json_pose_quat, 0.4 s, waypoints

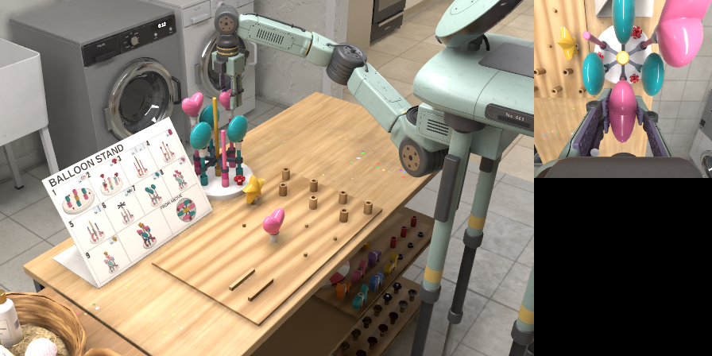R 829 87 259, 0 0 -100, 100 0 0, 34. Base. Camera -307 1350 1068, 52 -66 -54, -79 -62 -1
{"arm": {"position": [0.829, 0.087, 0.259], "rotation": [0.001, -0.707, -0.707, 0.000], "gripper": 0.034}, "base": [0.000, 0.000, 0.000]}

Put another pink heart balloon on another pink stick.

{"arm": {"position": [0.828, 0.087, 0.258], "rotation": [0.000, -0.707, -0.708, 0.000], "gripper": 0.054}}
